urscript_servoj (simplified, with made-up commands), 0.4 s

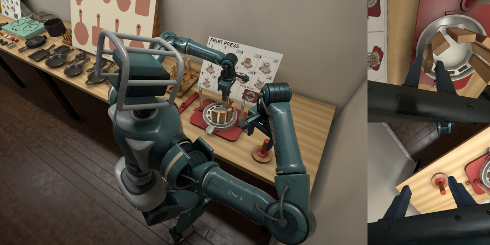R joints 154 71 -114 122 -53 110 -126, 288 -299 293, 1 1 -100, 0 100 1, 69. L joints 109 18 -107 87 -71 81 -5, 480 46 127, 0 0 -100, -94 -34 0, 26. Torso joints 306. Base. Camera -122 -503 896, 33 55 -77, 80 -59 -8
right: servoj([2.6938, 1.2307, -1.9965, 2.1285, -0.9166, 1.9120, -2.2065])
right: rq_move(96)
left: servoj([1.9073, 0.3157, -1.8616, 1.5197, -1.2381, 1.4144, -0.0923])
left: rq_move(195)
set_torso([0.306])
set_base([0.000, 0.000, 0.0000])

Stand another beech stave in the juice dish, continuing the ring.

left: servoj([1.9922, 0.5080, -1.8691, 1.6276, -1.2107, 1.4733, 0.0667])
set_base([0.000, 0.000, 0.0001])
